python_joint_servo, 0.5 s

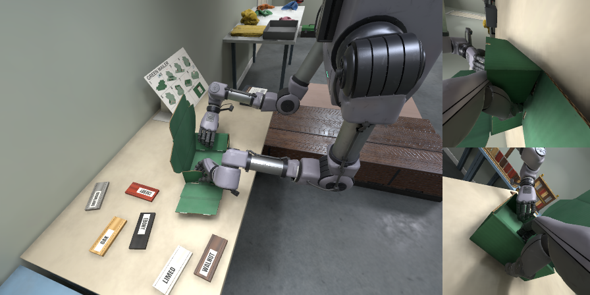R joints 16 -7 86 42 -94 -92, 488 -72 35, 17 22 -96, -12 97 20, 48, tips 15 19 125, 24 84 125, 5 80 125, -13 74 122, -34 75 110. L joints -10 -9 107 32 -58 -114, 468 136 21, 73 9 -68, -10 99 2, 0, tips 16 -42 124, 21 -54 125, 5 -52 126, -11 -49 122, -30 -55 108. Torso joints 494. Base. Camera 199 642 714, 23 -69 -68, -97 -25 -7
right.servo_j([0.279, -0.125, 1.497, 0.740, -1.639, -1.610])
right.gripper.move(0.048)
right.move_thumb(0.015, 0.019, 0.125)
right.move_index(0.024, 0.084, 0.125)
right.move_middle(0.005, 0.080, 0.125)
right.move_ring(-0.013, 0.074, 0.122)
right.move_little(-0.034, 0.075, 0.110)
left.servo_j([-0.169, -0.164, 1.875, 0.561, -1.010, -1.990])
left.gripper.move(0.000)
left.move_thumb(0.016, -0.042, 0.124)
left.move_index(0.021, -0.054, 0.125)
left.move_middle(0.005, -0.052, 0.126)
left.move_ring(-0.011, -0.049, 0.122)
left.move_little(-0.030, -0.055, 0.108)
torso.move(0.494)
base.move(0.000, 0.000, 0.000)

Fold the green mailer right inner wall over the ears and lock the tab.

right.servo_j([0.307, -0.134, 1.438, 0.686, -1.655, -1.606])
right.gripper.move(0.042)
right.move_thumb(0.015, 0.025, 0.125)
right.move_middle(0.005, 0.079, 0.125)
right.move_little(-0.032, 0.066, 0.110)
left.servo_j([-0.168, -0.147, 1.871, 0.592, -1.016, -1.990])
left.move_thumb(0.021, -0.078, 0.104)
left.move_index(0.019, -0.034, 0.115)
left.move_middle(0.005, -0.040, 0.119)
left.move_ring(-0.010, -0.043, 0.119)
left.move_little(-0.031, -0.054, 0.108)
